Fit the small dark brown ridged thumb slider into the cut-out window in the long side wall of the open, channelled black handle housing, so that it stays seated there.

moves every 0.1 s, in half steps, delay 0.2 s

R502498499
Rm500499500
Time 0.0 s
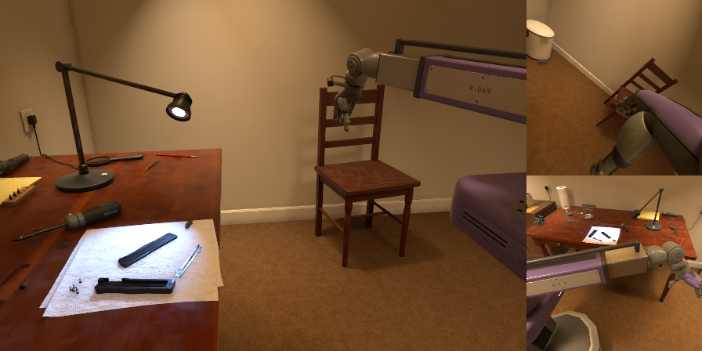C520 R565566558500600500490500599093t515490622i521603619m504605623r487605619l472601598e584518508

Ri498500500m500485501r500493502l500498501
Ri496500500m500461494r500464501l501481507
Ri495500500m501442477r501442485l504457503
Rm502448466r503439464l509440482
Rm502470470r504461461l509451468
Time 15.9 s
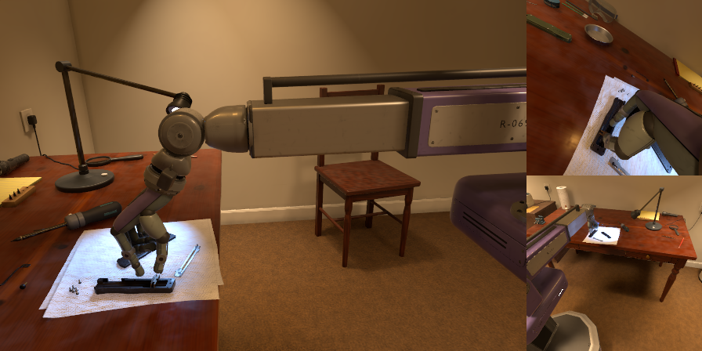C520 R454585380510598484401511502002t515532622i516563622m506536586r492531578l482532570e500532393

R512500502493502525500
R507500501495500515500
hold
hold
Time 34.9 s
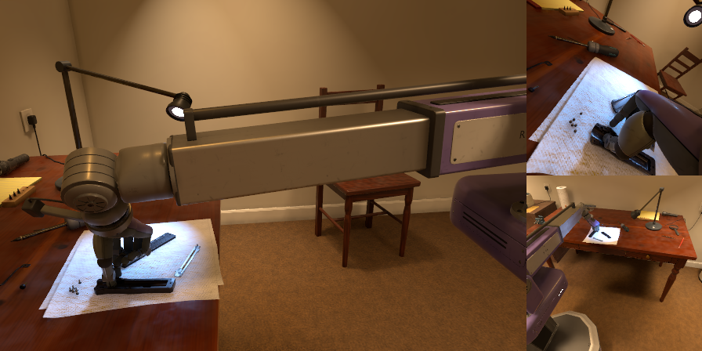C520 R437592384487599491501509600003t515531622i516562622m506536586r492531579l482532570e472538366

Rt500500501
hold
hold
Rt500501500
hold
hold
Rt500501499
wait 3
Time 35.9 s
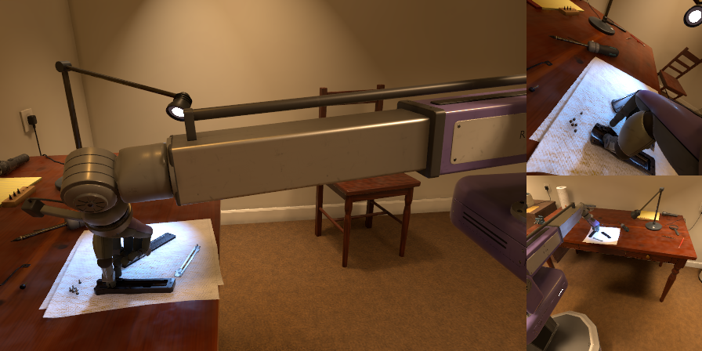C520 R437592384487599491501509600002t515532622i516562622m506536587r492531579l482532570e472538366

Rt501501500
hold
hold
Rt500501500
R501498502t500501500
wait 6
Rt499500500
hold
hold
hold
Rt500500501
hold
hold
hold
R501496502
R501492502t500499500
R503484501
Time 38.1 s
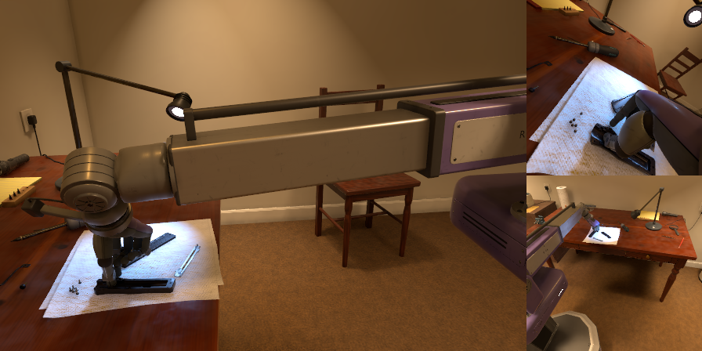C520 R437591384487599491501509600001t515534623i516562622m506536587r492531579l482532570e472538366

R503476501t500495500i499504501
R501462502t500494500i499506501
R501450504
R502438506t500497499
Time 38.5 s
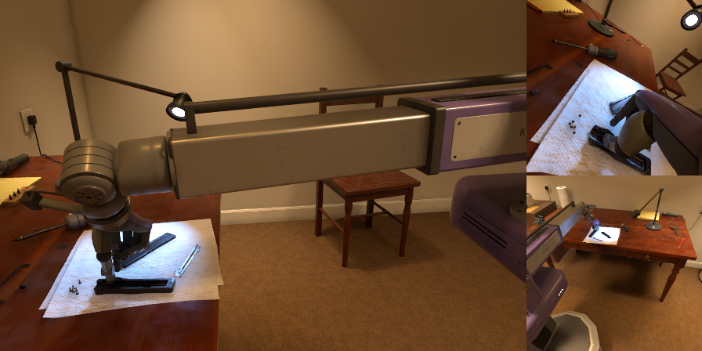C520 R437587384487599491501509600006t515530623i515566623m506536587r492531579l482532570e472534366

R501432508
R501440508
R500456506
R501476504
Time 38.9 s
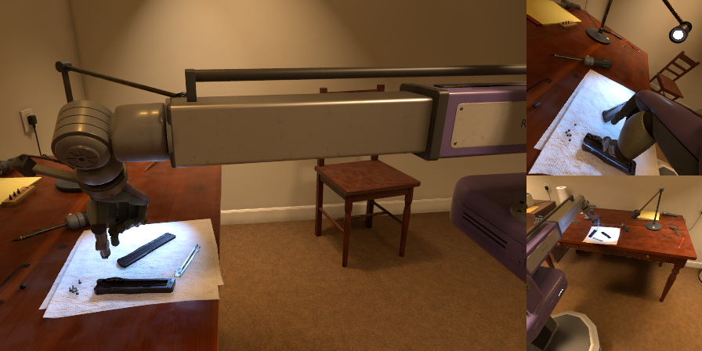C520 R437573385487599491501509600010t515527622i515568623m506536587r492531579l482532570e472523367

hold
hold
hold
hold
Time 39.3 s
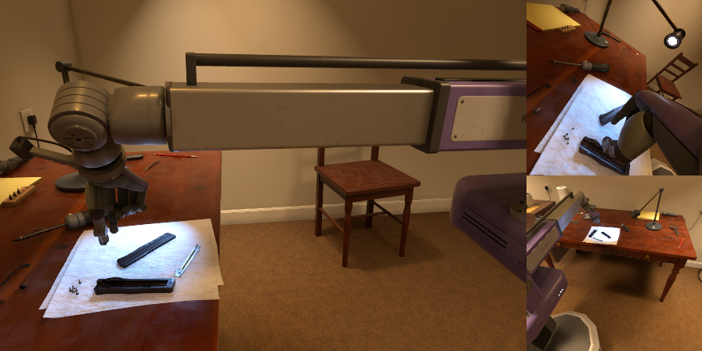C520 R437571386487599492501509600010t515527622i515568623m506536587r492531579l482532570e472521367

hold
hold
hold
hold
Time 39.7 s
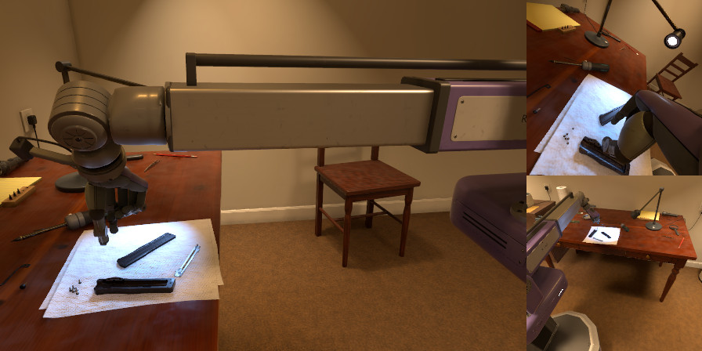C520 R437571385487599492501509600010t515527622i515568623m506536587r492531579l482532570e472521367

hold
hold
hold
hold
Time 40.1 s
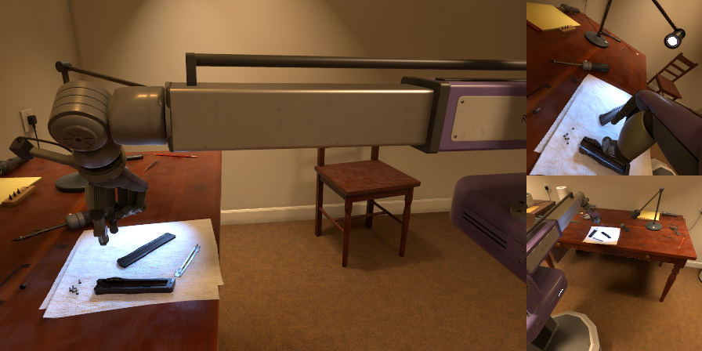C520 R437572385487599492501509600010t515527622i515568623m506536587r492531579l482532570e472521367

done
